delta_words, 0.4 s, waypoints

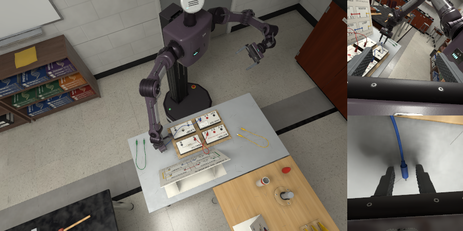R -197 1409 419, 4 100 3, 53 0 -85, 36. L 348 1046 860, -83 7 -55, -52 -43 74, 110. Base. Camera 1437, -7 90 43, 100 8 0

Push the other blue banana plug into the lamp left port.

R left 1 down 4 away 1 tipright 1 L right 0 tipaway 0 B500501500
